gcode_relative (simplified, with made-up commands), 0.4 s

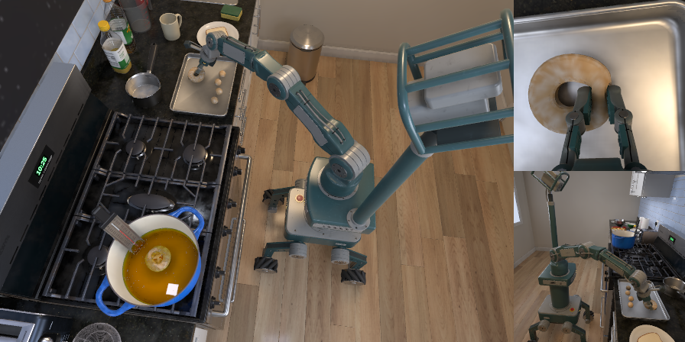R 673 -426 929, 49 -2 -87, -5 -100 0, 13. Base. Camera 299 620 2052, 4 -45 -89, -99 -13 2

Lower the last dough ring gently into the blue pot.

G91 G1 X-0.3 Y-0.3 Z13.0 A-4.0 B1.9 C0.9 S12.0
